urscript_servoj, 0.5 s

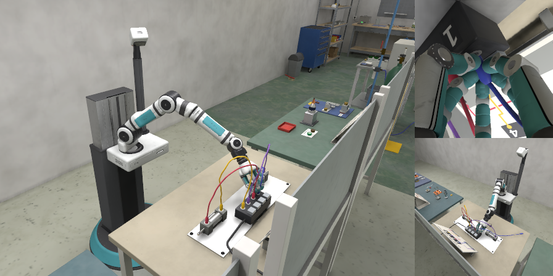R joints -19 43 79 -54 25 71, 838 183 87, 72 -11 -69, 68 -11 73, 17, tips 0 -20 144, 11 -4 146, 10 10 146, -10 11 145, -12 -4 147. Torso joints 558. Base. Camera 1399 -951 1009, -55 69 -46, 77 64 3
servoj([-0.3368, 0.7425, 1.3796, -0.9398, 0.4328, 1.2458])
rq_move(228)
set_thumb([0.000, -0.020, 0.144])
set_index([0.011, -0.004, 0.146])
set_middle([0.010, 0.010, 0.146])
set_ring([-0.010, 0.011, 0.145])
set_little([-0.012, -0.004, 0.147])
set_torso([0.558])
set_base([0.000, 0.000, 0.0000])

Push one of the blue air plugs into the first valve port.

servoj([-0.3135, 0.8141, 1.2144, -0.4950, 0.5897, 0.8095])
rq_move(255)
set_thumb([0.000, -0.006, 0.136])
set_index([-0.013, 0.004, 0.127])
set_middle([-0.007, -0.010, 0.128])
set_ring([0.005, -0.007, 0.129])
set_little([0.015, 0.005, 0.126])
set_base([0.000, 0.000, 0.0003])
